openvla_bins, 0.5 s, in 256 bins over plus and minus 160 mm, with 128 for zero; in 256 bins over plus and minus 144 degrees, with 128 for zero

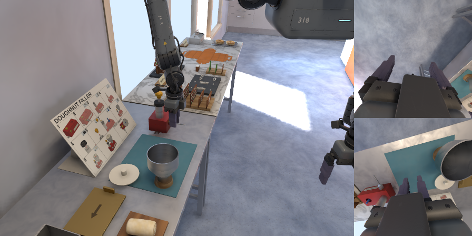R -11 17 1115, 0 84 55, -35 51 -79, 24. L 473 175 758, 0 84 54, -100 -3 4, 94. Base. Camera 827, 0 -84 -54

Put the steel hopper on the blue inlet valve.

109 162 78 128 126 127 64 128 128 128 128 128 128 255 128 128 128
